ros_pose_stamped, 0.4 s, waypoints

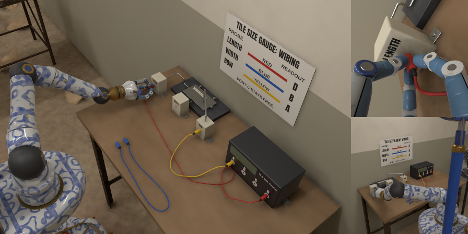R 683 217 47, 95 -3 -30, -30 2 -95, 8, tips 0 -10 146, 11 8 146, -10 6 145. Base. Camera 24 -820 1166, 42 53 -73, 80 -61 1
pose: {position: {x: 0.6828, y: 0.2168, z: 0.0472}, orientation: {x: -0.558, y: 0.582, z: -0.425, w: 0.412}}
gripper: {position: 0.0080}
thumb: {thumb_x: 0.0000, thumb_y: -0.0105, thumb_z: 0.1455}
index: {index_x: 0.0107, index_y: 0.0077, index_z: 0.1458}
middle: {middle_x: -0.0105, middle_y: 0.0065, middle_z: 0.1455}
base: {forward: 0.0000, left: 0.0000, turn_left: 0.000}

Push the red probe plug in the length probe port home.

pose: {position: {x: 0.6934, y: 0.2167, z: 0.0475}, orientation: {x: -0.558, y: 0.581, z: -0.425, w: 0.414}}
gripper: {position: 0.0053}
thumb: {thumb_x: 0.0000, thumb_y: 0.0058, thumb_z: 0.1366}
index: {index_x: -0.0119, index_y: -0.0077, index_z: 0.1293}
middle: {middle_x: 0.0106, middle_y: -0.0067, middle_z: 0.1305}
base: {forward: 0.0002, left: 0.0000, turn_left: 0.000}
